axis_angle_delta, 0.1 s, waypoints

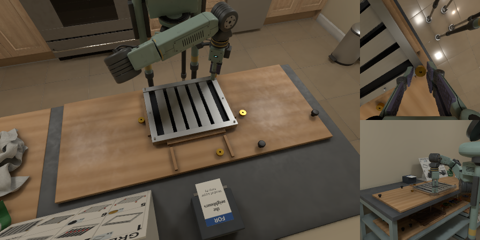R 440 120 949, 0 0 -100, -85 53 0, 31. Base. Camera 1026 -164 1556, -54 12 -84, 24 97 -1

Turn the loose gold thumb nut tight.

position: -0.1 -0.1 0.1; rotation: 0.00 0.00 1.00 13.4; gripper: 2.0
base: 0.0 0.0 0.0
